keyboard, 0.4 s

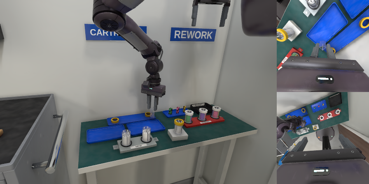R 286 -57 684, 0 100 0, 100 0 8, 110. L 77 335 698, 0 100 0, -84 0 54, 25. Base. Camera 439, 1 34 94, 100 -2 0

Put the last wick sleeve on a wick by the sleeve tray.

L> a22 r46 s65 i1 q2 l4 x2
